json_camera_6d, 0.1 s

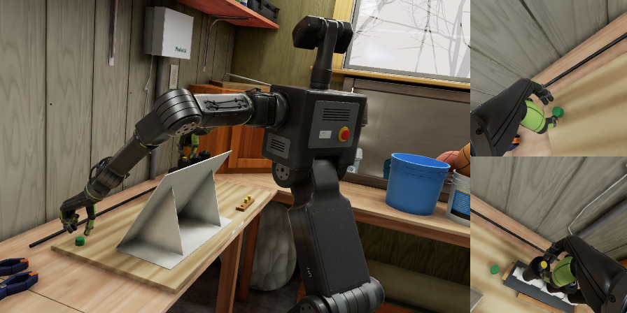R -201 -8 1537, -20 96 17, -91 -25 33, 20, tips 15 30 124, 23 64 125, 6 64 125, -10 40 66, -22 39 60. L -454 213 1089, -12 96 24, 95 18 -24, 32, tips 14 -23 124, 23 -70 126, 6 -70 125, -10 -40 66, -21 -39 60. Base. Camera 584, 12 -96 -24
{"right": {"position": [-0.201, -0.008, 1.537], "rotation": [-0.364, 0.088, -0.927, -0.909, -0.251, 0.333], "gripper": 0.020, "thumb": [0.015, 0.030, 0.124], "index": [0.023, 0.064, 0.125], "middle": [0.006, 0.064, 0.125], "ring": [-0.010, 0.040, 0.066], "little": [-0.022, 0.039, 0.060]}, "left": {"position": [-0.454, 0.213, 1.089], "rotation": [0.271, -0.197, 0.942, 0.955, 0.178, -0.237], "gripper": 0.032, "thumb": [0.014, -0.023, 0.124], "index": [0.023, -0.070, 0.126], "middle": [0.006, -0.070, 0.125], "ring": [-0.010, -0.040, 0.066], "little": [-0.021, -0.039, 0.060]}, "base": [0.000, 0.000, 0.000]}

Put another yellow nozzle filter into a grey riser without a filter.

{"right": {"position": [-0.199, -0.009, 1.536], "rotation": [-0.364, 0.088, -0.927, -0.909, -0.251, 0.333], "gripper": 0.024, "thumb": [0.015, 0.027, 0.124], "index": [0.023, 0.067, 0.125], "middle": [0.006, 0.067, 0.125], "ring": [-0.010, 0.040, 0.065], "little": [-0.022, 0.039, 0.060]}, "left": {"position": [-0.454, 0.213, 1.089], "rotation": [0.271, -0.197, 0.942, 0.955, 0.178, -0.238], "gripper": 0.032, "thumb": [0.015, -0.023, 0.124], "index": [0.023, -0.071, 0.126], "middle": [0.006, -0.071, 0.125], "ring": [-0.010, -0.040, 0.066], "little": [-0.020, -0.039, 0.059]}, "base": [0.000, 0.000, 0.000]}
